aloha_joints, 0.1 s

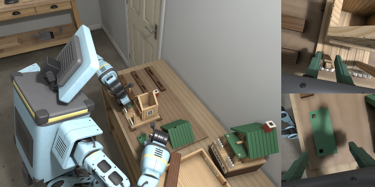R joints 81 92 -67 125 -81 66 -44, 364 -373 931, 10 33 -94, 96 -28 1, 90. L joints 117 7 -100 104 -109 77 84, 453 -62 942, 33 -10 -94, -29 -96 0, 30. Torso joints 437. Base. Camera -25 -730 1923, 45 52 -73, 75 -66 0
[2.048, 0.121, -1.746, 1.811, -1.898, 1.343, 1.464, 0.27, 1.408, 1.605, -1.167, 2.188, -1.417, 1.160, -0.763, 0.82, 0.437, 0.000, 0.000, 0.000]

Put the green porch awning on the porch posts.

[2.048, 0.121, -1.746, 1.811, -1.898, 1.343, 1.463, 0.27, 1.365, 1.574, -1.197, 2.199, -1.486, 1.101, -0.717, 0.74, 0.437, 0.000, 0.000, 0.000]
